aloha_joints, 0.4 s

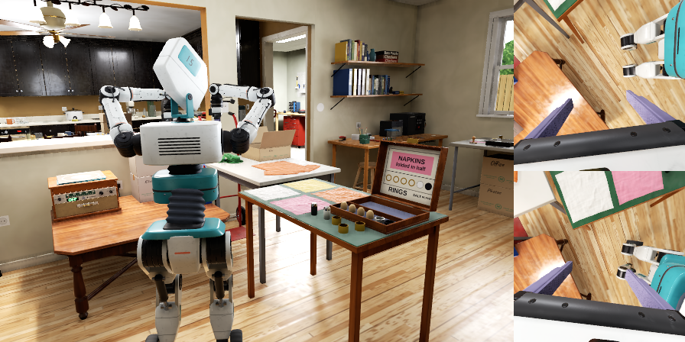R joints 132 31 -103 93 126 -97 -29, 420 -131 359, 0 0 -100, -100 0 0, 128. L joints 137 27 -113 95 -49 89 -31, 419 118 338, 0 0 -100, -100 0 0, 128. Torso joints 282. Base. Camera -1466 -229 578, 98 -6 -21, -6 -100 -2
[2.391, 0.468, -1.977, 1.653, -0.862, 1.555, -0.543, 1.00, 2.298, 0.534, -1.802, 1.623, 2.196, -1.696, -0.512, 1.00, 0.282, 0.000, 0.000, 0.000]

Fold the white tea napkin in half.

[2.391, 0.466, -1.976, 1.653, -0.863, 1.553, -0.541, 1.00, 2.298, 0.534, -1.802, 1.621, 2.196, -1.697, -0.514, 1.00, 0.282, 0.040, -0.004, -0.254]
